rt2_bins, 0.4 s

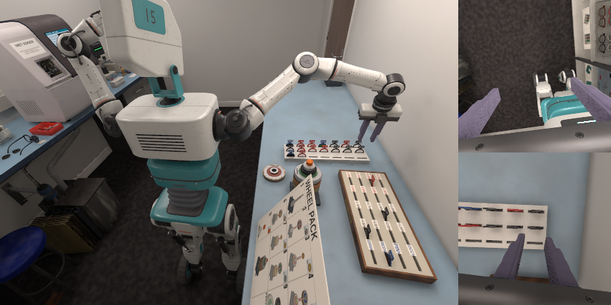R 271 -751 121, 19 0 -98, -7 -100 -1, 36. L 335 163 433, 0 0 -100, 0 -100 0, 128. Base. Camera -566 -377 700, 75 22 -62, 20 -97 -11

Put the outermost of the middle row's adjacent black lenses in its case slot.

0 143 127 104 127 128 148 183 128 128 128 128 128 128 0 128 128 128
